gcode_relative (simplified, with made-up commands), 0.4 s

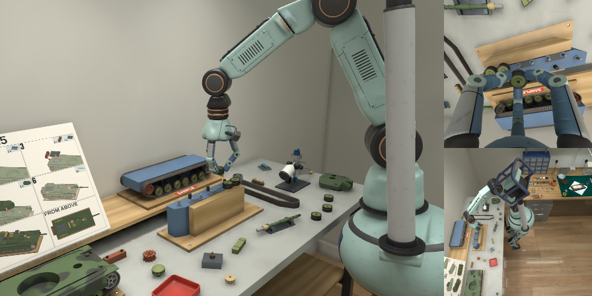R 407 150 175, -1 -1 -100, 80 59 -1, 25, tips 0 -20 145, 18 10 145, -18 10 145. Base. Camera -151 973 530, 53 -80 -28, -83 -55 0

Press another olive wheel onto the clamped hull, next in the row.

G91 G1 X0.4 Y-0.2 Z-33.7 A0.1 B0.6 C0.5 S10.4
